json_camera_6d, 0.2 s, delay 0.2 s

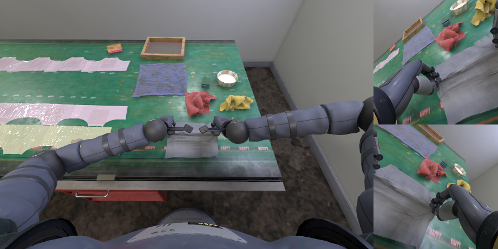R 127 37 691, -9 53 85, 1 -85 53, 0, tips 15 43 122, 25 51 125, 5 54 124, -10 43 56, -22 42 51. L -69 38 691, 7 55 83, 1 83 -55, 0, tips 16 -49 121, 24 -54 124, 5 -51 123, -10 -43 56, -22 -42 51. Base. Head 0 55. Camera 1500, 0 -57 -82
{"right": {"position": [0.127, 0.037, 0.691], "rotation": [-0.996, -0.052, -0.071, 0.006, -0.848, 0.529], "gripper": 0.000, "thumb": [0.015, 0.043, 0.122], "index": [0.025, 0.051, 0.125], "middle": [0.005, 0.054, 0.124], "ring": [-0.010, 0.043, 0.056], "little": [-0.022, 0.042, 0.051]}, "left": {"position": [-0.069, 0.038, 0.691], "rotation": [0.997, -0.044, -0.056, 0.005, 0.834, -0.551], "gripper": 0.000, "thumb": [0.016, -0.049, 0.121], "index": [0.024, -0.054, 0.124], "middle": [0.005, -0.051, 0.123], "ring": [-0.010, -0.043, 0.056], "little": [-0.022, -0.042, 0.051]}, "base": [0.000, 0.000, 0.000], "head": [0.001, 0.960]}

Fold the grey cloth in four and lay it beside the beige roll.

{"right": {"position": [0.127, 0.033, 0.689], "rotation": [-0.996, -0.051, -0.072, 0.006, -0.853, 0.522], "gripper": 0.000, "thumb": [0.018, 0.057, 0.116], "index": [0.022, 0.042, 0.121], "middle": [0.006, 0.047, 0.121], "ring": [-0.010, 0.044, 0.055], "little": [-0.021, 0.042, 0.051]}, "left": {"position": [-0.069, 0.035, 0.688], "rotation": [0.998, -0.043, -0.056, 0.006, 0.843, -0.538], "gripper": 0.000, "thumb": [0.017, -0.058, 0.116], "index": [0.022, -0.048, 0.121], "middle": [0.005, -0.048, 0.120], "ring": [-0.010, -0.042, 0.056], "little": [-0.021, -0.042, 0.051]}, "base": [0.000, 0.000, 0.000], "head": [0.000, 0.960]}
